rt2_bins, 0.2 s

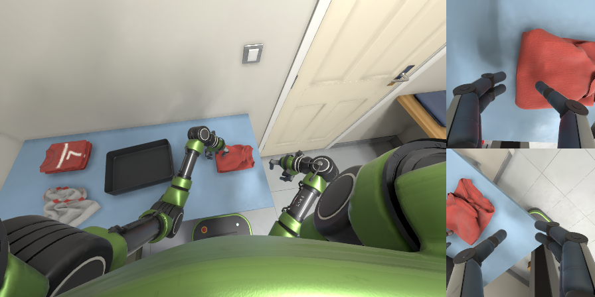R 319 -301 972, 12 12 -99, -70 -70 -17, 46, tips 0 -32 145, 12 31 147, -12 31 147. L 484 -30 890, 0 1 -100, -3 -100 -1, 48, tips 0 33 146, 12 -32 147, -12 -32 147. Base. Head -8 62. Camera 96 -10 1703, 46 -7 -88, -14 -99 0

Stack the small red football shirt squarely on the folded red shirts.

0 128 128 128 128 128 128 163 128 128 128 128 128 128 128 128 128 128 128 123 128 128 128 158 128 128 128 128 128 128 128 128 128 128 128 128 128 128
